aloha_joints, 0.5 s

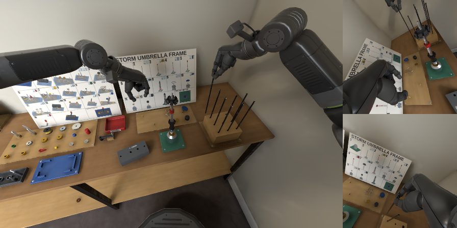R joints 81 42 -52 99 68 -79 42, 565 -150 311, 2 28 -96, 98 19 7, 0, tips 15 38 125, 17 53 126, 6 44 67, -10 41 59, -21 40 54. L joints 111 45 -108 94 109 -46 -12, 537 139 222, 0 0 -100, -57 82 0, 20, tips 15 -22 124, 15 -71 125, 6 -44 75, -10 -41 66, -21 -39 59. Torso joints 256. Base. Head 1 44. Camera 111 2 593, 67 1 -74, 2 -100 0
[1.942, 0.782, -1.891, 1.647, 1.896, -0.809, -0.202, 0.21, 0.015, -0.022, 0.124, 0.015, -0.071, 0.125, 0.006, -0.044, 0.075, -0.010, -0.041, 0.066, -0.021, -0.039, 0.059, 1.412, 0.735, -0.901, 1.722, 1.186, -1.382, 0.740, 0.00, 0.015, 0.038, 0.125, 0.017, 0.053, 0.126, 0.006, 0.044, 0.067, -0.010, 0.041, 0.059, -0.021, 0.040, 0.054, 0.256, 0.000, 0.000, 0.000, 0.019, 0.766]

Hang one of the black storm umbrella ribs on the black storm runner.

[1.942, 0.782, -1.891, 1.646, 1.897, -0.809, -0.203, 0.21, 0.015, -0.021, 0.125, 0.015, -0.071, 0.125, 0.006, -0.043, 0.074, -0.010, -0.041, 0.067, -0.021, -0.039, 0.059, 1.419, 0.605, -0.975, 1.968, 1.050, -1.511, 1.035, 0.00, 0.016, 0.045, 0.123, 0.018, 0.045, 0.123, 0.006, 0.044, 0.067, -0.010, 0.041, 0.060, -0.021, 0.040, 0.054, 0.256, 0.000, 0.000, 0.000, 0.017, 0.765]
